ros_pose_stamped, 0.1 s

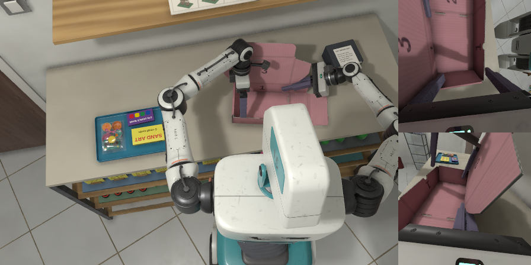R 562 -107 885, 5 87 -49, 100 -4 1, 3. L 485 71 918, -26 -3 -97, -96 -5 26, 126. Base. Camera -185 132 2240, 38 7 -92, 2 -100 -7
right_pose: {position: {x: 0.5622, y: -0.1071, z: 0.8848}, orientation: {x: -0.621, y: -0.599, z: -0.370, w: 0.345}}
right_gripper: {position: 0.0025}
left_pose: {position: {x: 0.4846, y: 0.0709, z: 0.9175}, orientation: {x: 0.720, y: -0.681, z: -0.086, w: 0.100}}
left_gripper: {position: 0.1259}
base: {forward: 0.0000, left: 0.0000, turn_left: 0.000}

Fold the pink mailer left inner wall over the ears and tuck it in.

right_pose: {position: {x: 0.5600, y: -0.1072, z: 0.8818}, orientation: {x: -0.614, y: -0.606, z: -0.369, w: 0.346}}
right_gripper: {position: 0.0000}
left_pose: {position: {x: 0.4853, y: 0.0720, z: 0.9166}, orientation: {x: 0.723, y: -0.678, z: -0.089, w: 0.098}}
left_gripper: {position: 0.0879}
base: {forward: 0.0000, left: -0.0001, turn_left: 0.000}
